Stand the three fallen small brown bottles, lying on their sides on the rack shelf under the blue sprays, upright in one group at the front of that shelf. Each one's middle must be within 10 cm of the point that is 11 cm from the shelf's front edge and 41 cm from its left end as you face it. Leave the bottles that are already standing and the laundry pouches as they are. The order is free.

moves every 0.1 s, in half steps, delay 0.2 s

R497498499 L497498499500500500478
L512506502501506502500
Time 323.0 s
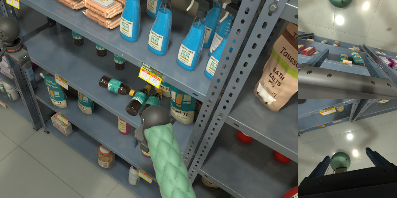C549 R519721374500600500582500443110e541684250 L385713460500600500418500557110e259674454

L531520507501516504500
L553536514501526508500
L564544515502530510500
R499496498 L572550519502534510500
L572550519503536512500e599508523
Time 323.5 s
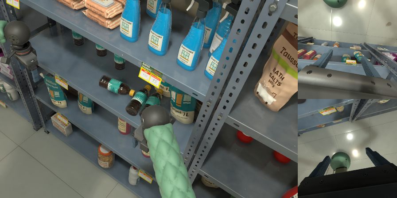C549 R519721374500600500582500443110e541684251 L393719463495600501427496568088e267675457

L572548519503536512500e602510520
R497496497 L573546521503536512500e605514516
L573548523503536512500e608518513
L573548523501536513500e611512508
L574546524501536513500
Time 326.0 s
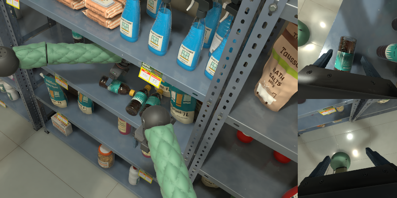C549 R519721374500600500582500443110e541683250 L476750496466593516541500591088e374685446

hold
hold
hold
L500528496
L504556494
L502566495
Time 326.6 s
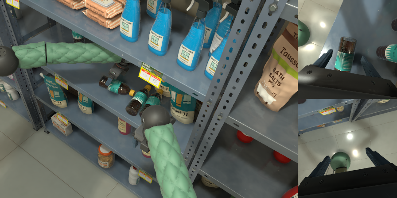C549 R519721374500600500582500443110e541683251 L476749496466593516541500591088e373685446

L497550499e529538482
L496536500
L495522498
hold
L496500500
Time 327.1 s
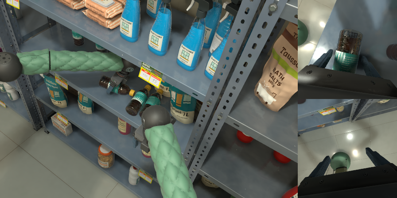C549 R519721374500600500582500443110e541684251 L477763495466593516541500591088e375692445

hold
L497498499499500498460
L497498499499500498460
L496496500500500500460
L497496497500500500460
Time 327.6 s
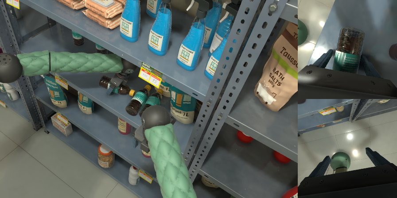C549 R519721374500600500582500443110e541684251 L477765495466593515541500591088e375693446

L497496499500500500460
L497496499500500500490
L497496499500500500490
L497494499500500500490
L496486500500500500490
L496476500
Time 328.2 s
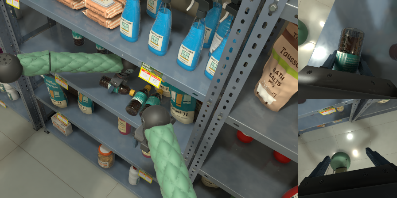C549 R519721374500600500582500443110e541684251 L477765495466593515541500591059e375693445

L497464499
L497458497
L497462497
L497476499
hold
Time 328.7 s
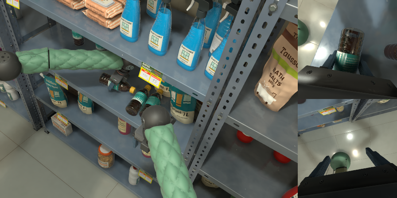C549 R519721374500600500582500443110e541684250 L476759495466593515541500591059e375691446

hold
hold
L484488513495498487500
L469484530489498472500e453512527
L459484544486500465500e434516535
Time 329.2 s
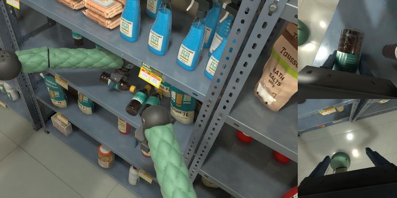C549 R519721374500600500582500443110e541684251 L477758495466593515541500591059e375690446

L461484543486500465500e434520528
R497498499 L461482543483500464500e437522527
L465482542483500464500
R500496500 L465478542483498464500
L462480541483498464500
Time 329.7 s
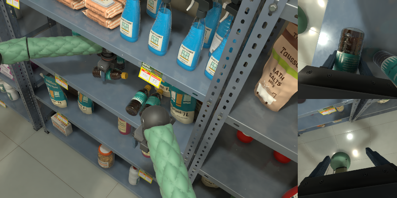C549 R519721374500600500582500443110e541684250 L468755505494600503541499591059e353691456

L464478540486500465500
L463478543486500465500
L464478540483500464500
L462480541483500464500e463538504
L464480540485500463500
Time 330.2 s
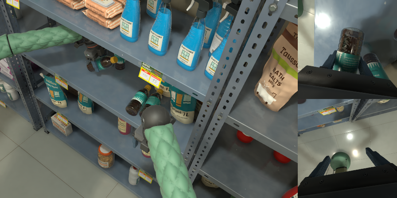C549 R519721374500600500582500443110e541684250 L459750517529595488540499592059e332698462

L464480540486498465500
L465484537484498465500
L465484537483500464500
L465488537485500463500
L468490534486500465500
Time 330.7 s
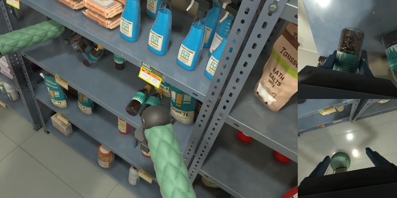C549 R519721374500600500582500443110e541684250 L450746528558577475539499592059e318708463

L471492531484500465500
L474496527484498465500e520544492
L479504523485498467500e526542490
L483510517488500470500e534542489
L490520508492500480500e539538489
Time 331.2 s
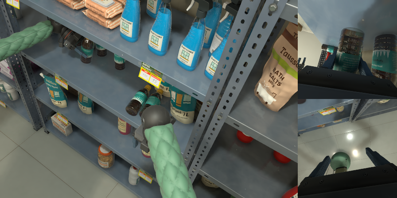C549 R519721374500600500582500443110e541684250 L443745537580551467539500592059e313721462

L494522502495500487500e537528490
L497512499
hold
L499494496
hold
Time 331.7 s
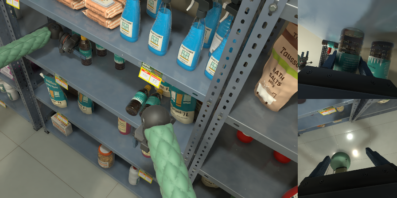C549 R519721374500600500582500443110e541684250 L441751539586537464539500592059e314729460

hold
L497500499
L497504499
R497496499 L497506497
L497494497
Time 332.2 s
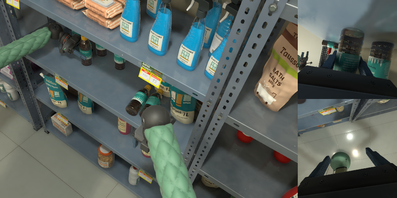C549 R519721374500600500582500443110e541684250 L442751539585538464539500592059e314730460

R497498499
hold
hold
hold
hold
L497496497500500500525
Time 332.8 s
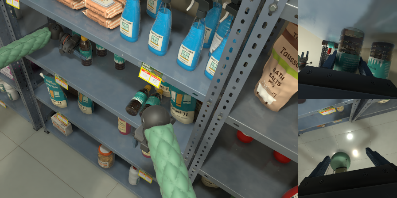C549 R519721374500600500582500443110e541684250 L442751539585538464539500592059e314730459

hold
hold
hold
hold
hold
hold
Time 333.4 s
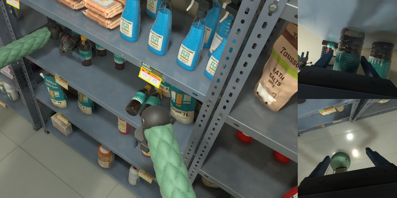C549 R519721374500600500582500443110e541684250 L441751539585538464539500592084e314730459

hold
L497496499
L496496500
L477492507
L453486517
L438482518502502499500
L433484511504506500500
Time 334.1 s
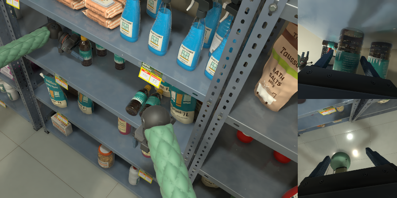C549 R519721374500600500582500443110e541684250 L440751540585538464539500592084e313730460

L434490490512514504500e482486503
L438494464520522507493e469484504
L448494439523528510500e462488502
L461496423523530510500e466494501
R499496498 L482496417523530510500e478492500
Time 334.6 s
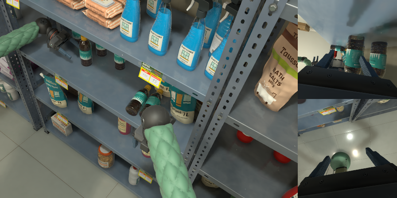C549 R519721374500600500582500443110e541684250 L424748539581543460548493588078e301727460

L500494414521530511500
L523494416521530511500
L540494417521532511500
L554494425521532511500e561482508
L565494429521530509500
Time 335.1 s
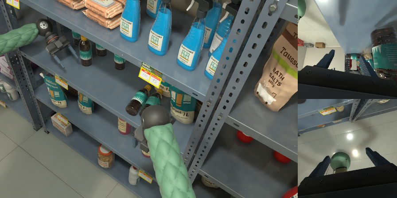C549 R519721374500600500582500443110e541684250 L422748516561561450572481566077e292724460

L570494433521530509500
L578494435521532509500
L582494440520532512500e612476501
L583496444520530512500e618470499
L588496446521532509500e626470493
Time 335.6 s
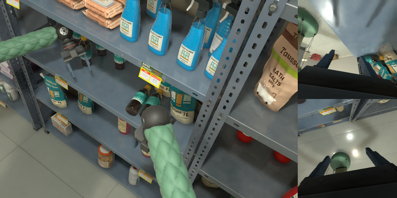C549 R519721374500600500582500443110e541684250 L441747498540576449590479539077e307720462

L589498452519532510500e631476483
L592498455519532510500e641472476
L593500457518534508500e642472468
L590500460518532508500e644472460
L594500461518532508500e652472449
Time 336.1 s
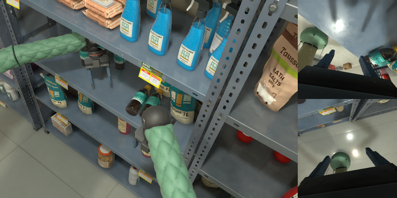C549 R520721374500600500582500443110e541684250 L466748485518587454598484507077e336712460

R496496500 L593500463518532508500e652468438
L595500463518534508500
L589500465518532508500
L584500467516530507500
L571500472513526506500
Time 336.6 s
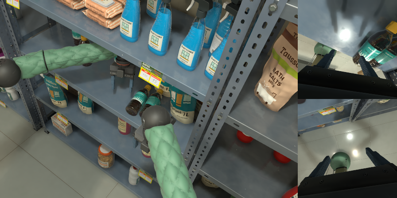C549 R519721374500600500582500443110e541684250 L492749475498594466596493474077e371702448

L555500476512522504500
L527498487
L504498494504504499500
hold
R496496501
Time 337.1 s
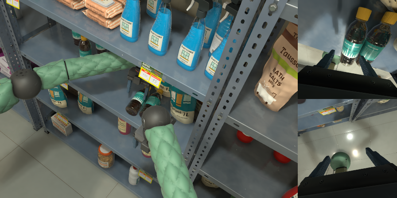C549 R519721374500600500582500443110e541684251 L507749470489597476590500457077e396697430

L496500495
R499498498 L500508489500502500500
L500518485500504500500
L497526486
R496496500 L493528494
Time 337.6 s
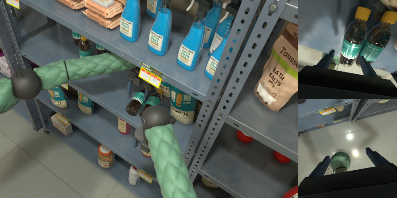C549 R520721374500600500582500443110e541684251 L508751469489597477590500456077e396698430

L493530498
L495532498
L496536495
R498498501 L496538495
L495528498e541510462
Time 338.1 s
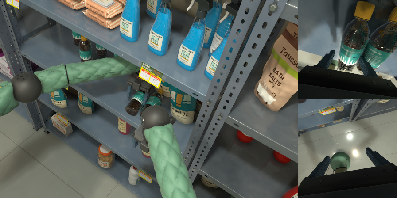C549 R519721374500600500582500443110e541684251 L508758469489597477589499455076e396702430

L495518498
L492510497
R495496498 L491506495501500502460
R497496499 L494502496501500502460
L494498496500500500460
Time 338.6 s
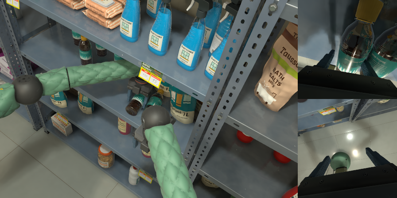C549 R519721374500600500582500443110e541683251 L508764468489597477589499455077e397705429

R497496499 L494498496500500500490
L495498498500500500490
L495496498500500500490
L494494496500500500490
L494484496
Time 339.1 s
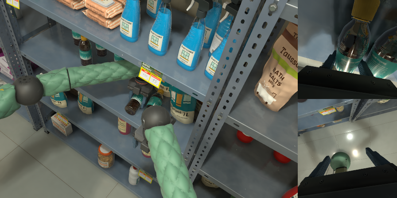C549 R519721374500600500582500443110e541683251 L508765468488597477589500455059e397705429

L494474496
L492460497
L492456497
L495464498
L495480498
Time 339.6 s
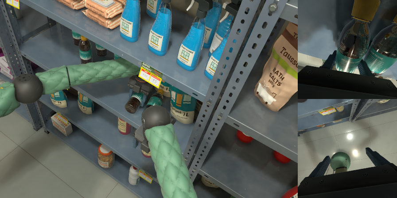C549 R519721374500600500582500443110e541683251 L508760468488597477589500455059e397703430

hold
hold
L479490517512500493500
L460484535523498489500e447496547
L444480550529496486500e428488557
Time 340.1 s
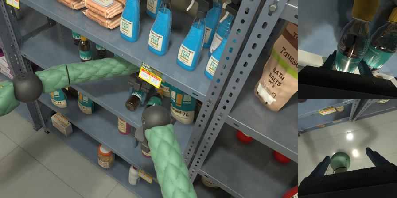C549 R520721374500600500582500443110e541683251 L508757469488597478589500455059e397701430

R494494500 L443480551533496487500e427486550
L443478551535496486500e423490545
R499498498 L442478549535496486500e424488541
L443480551535498486500e428488535
L443478551533498485500e431492532
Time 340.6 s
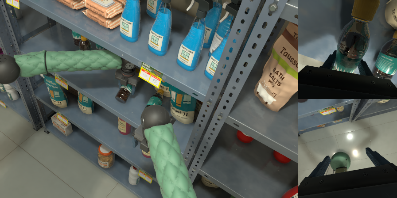C549 R519721374500600500582500443110e541683251 L494754482501600508591502458059e371697448

L443478551533496485500e433490526
L441478551535496486500e438488522
L443480551535496486500e441496519
L444478548535496486500e442500516
L444480548535498486500e448498514
